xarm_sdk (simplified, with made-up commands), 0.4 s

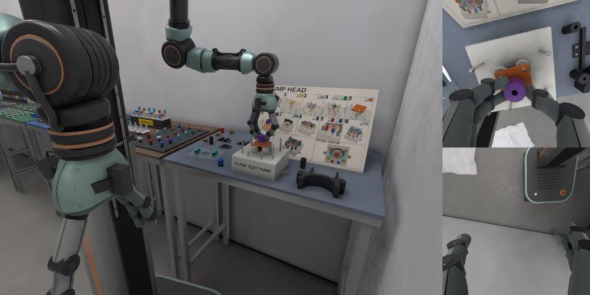R 182 -290 138, 0 0 -100, 0 100 0, 126, tips 0 -75 146, 12 74 147, -12 74 147. L 294 314 123, 0 0 -100, 88 -48 0, 21, tips 0 19 145, 12 -18 146, -12 -19 146. Base. Camera 392 -471 374, -28 89 -35, 95 30 -2
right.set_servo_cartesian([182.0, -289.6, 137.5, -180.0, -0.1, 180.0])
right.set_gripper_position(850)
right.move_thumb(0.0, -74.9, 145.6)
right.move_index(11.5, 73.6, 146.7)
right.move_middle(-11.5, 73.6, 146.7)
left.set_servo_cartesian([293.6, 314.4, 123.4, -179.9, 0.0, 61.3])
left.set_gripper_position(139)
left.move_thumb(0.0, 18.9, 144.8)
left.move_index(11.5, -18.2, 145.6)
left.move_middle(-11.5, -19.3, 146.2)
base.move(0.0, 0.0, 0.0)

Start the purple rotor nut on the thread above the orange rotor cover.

right.set_servo_cartesian([182.0, -289.7, 137.5, -180.0, -0.1, 180.0])
left.set_servo_cartesian([293.0, 314.3, 119.9, -179.9, 0.0, 61.3])
left.set_gripper_position(38)
left.move_thumb(0.0, 6.3, 140.5)
left.move_index(11.5, -10.2, 143.4)
left.move_middle(-11.5, -7.5, 142.6)
